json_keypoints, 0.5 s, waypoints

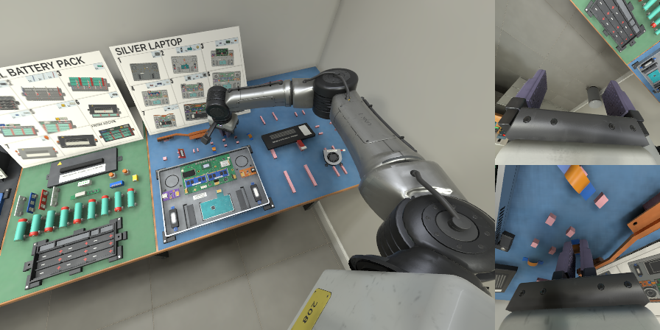R 576 -340 16, 5 -13 -99, 93 36 0, 12. L 511 403 334, 0 0 -100, 0 -100 0, 94. Base. Head -48 62. Camera 203 -48 612, 31 -35 -88, -74 -67 0
{"right": {"points": [570.2, -324.1, 135.2, 561.6, -345.2, 16.3, 591.2, -333.8, 16.4]}, "left": {"points": [511.1, 403.1, 454.0, 511.1, 346.0, 334.0, 511.1, 460.0, 333.9]}, "base": [0.0, 0.0, 0.000], "head": [-0.838, 1.081]}

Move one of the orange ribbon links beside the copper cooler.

{"right": {"points": [570.2, -324.1, 135.2, 554.6, -348.0, 16.4, 598.2, -331.3, 16.4]}, "left": {"points": [511.2, 403.3, 453.8, 511.3, 346.2, 333.9, 511.2, 460.2, 333.7]}, "base": [0.2, 0.4, 0.000], "head": [-0.837, 1.081]}
